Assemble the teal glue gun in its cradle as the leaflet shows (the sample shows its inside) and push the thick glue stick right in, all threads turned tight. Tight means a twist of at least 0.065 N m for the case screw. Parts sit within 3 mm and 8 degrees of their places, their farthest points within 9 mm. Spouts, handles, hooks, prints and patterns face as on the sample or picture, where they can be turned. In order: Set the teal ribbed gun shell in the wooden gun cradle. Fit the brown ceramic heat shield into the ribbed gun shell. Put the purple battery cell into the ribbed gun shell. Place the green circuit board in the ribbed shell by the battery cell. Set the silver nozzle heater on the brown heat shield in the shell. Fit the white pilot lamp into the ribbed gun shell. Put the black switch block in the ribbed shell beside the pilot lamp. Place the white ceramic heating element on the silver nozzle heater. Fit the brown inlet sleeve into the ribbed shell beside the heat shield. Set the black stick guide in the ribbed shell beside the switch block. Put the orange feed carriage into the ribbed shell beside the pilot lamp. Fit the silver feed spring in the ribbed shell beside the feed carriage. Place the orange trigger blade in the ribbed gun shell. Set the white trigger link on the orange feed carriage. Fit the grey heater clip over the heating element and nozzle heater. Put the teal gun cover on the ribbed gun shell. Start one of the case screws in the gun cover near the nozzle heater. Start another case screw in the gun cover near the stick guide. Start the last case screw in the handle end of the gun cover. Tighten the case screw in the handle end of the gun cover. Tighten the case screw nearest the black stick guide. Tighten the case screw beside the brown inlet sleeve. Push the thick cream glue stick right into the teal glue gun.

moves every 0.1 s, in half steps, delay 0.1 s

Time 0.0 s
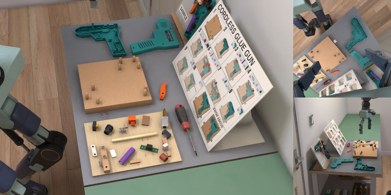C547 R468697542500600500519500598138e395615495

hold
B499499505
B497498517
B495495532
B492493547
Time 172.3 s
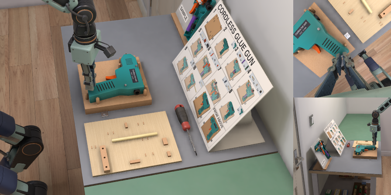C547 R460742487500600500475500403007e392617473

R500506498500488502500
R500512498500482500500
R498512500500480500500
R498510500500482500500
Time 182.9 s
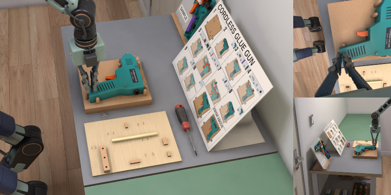C547 R460745487500600500599500515007e393617487

R500500500500618500500
R500500500500618500500
R500500500500614500500
R500500500500598500500
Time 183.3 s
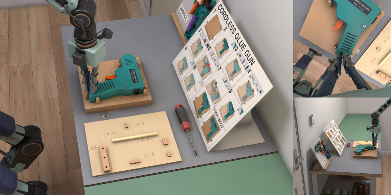C547 R460745487500600500574500433007e393618490

R500500500500576500500
R500500500500542500500
R500500500500514500500
hold
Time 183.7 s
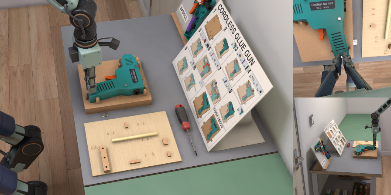C547 R460745487500600500537500407007e393618491

hold
R500500500500500500510
R500500500500500500509
hold
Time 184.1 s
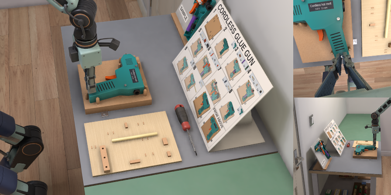C547 R460744487500600500536500407013e393618491

hold
R500500500500494500500
R500500500500470500500
R500498500500440500500
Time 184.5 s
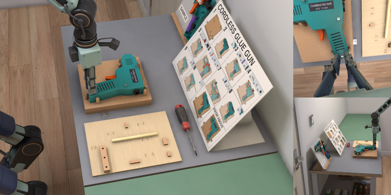C547 R460744487500600500541500409016e393618491

R500498500500412500500
R500498500500392500500
R500498500500386500500
R500500500500384500500
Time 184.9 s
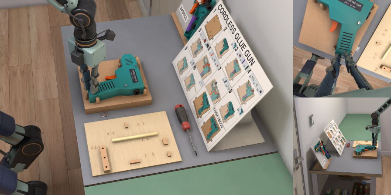C547 R460744487500600500590500456016e393617489

R500500500500382500500
R500500502500384500500
R500500500500384500500
R500500500500384500500
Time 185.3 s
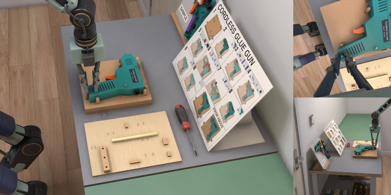C547 R460744487500600500591500541016e393617486

R500500500500382500500
R498500500500384500500e500500482
R500500500500384500500
R500500498500382500500
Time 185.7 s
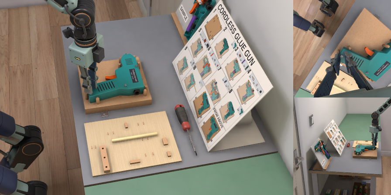C547 R460744487500600500526500597016e393617483

R500500500500382500500
R500500500500384500500
R500500500500384500500
R500500500500382500500
